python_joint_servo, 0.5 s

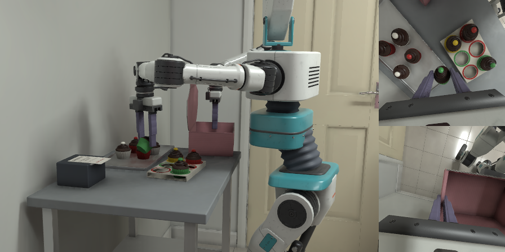R joints 117 50 -124 113 -79 72 -145, 423 -241 79, 1 0 -100, -36 93 0, 9. L joints 97 56 -97 102 -84 88 -61, 456 276 93, -2 -3 -100, -96 29 1, 52. Torso joints 332. Base. Camera -401 1574 418, 46 -87 -17, -88 -47 1
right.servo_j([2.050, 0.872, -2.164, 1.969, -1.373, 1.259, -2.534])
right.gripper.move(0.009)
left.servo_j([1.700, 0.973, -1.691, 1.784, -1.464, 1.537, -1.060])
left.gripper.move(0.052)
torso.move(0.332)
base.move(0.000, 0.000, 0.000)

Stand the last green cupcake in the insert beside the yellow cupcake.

right.gripper.move(0.006)
left.servo_j([1.593, 1.180, -1.609, 1.764, -1.174, 1.457, -1.322])
left.gripper.move(0.051)
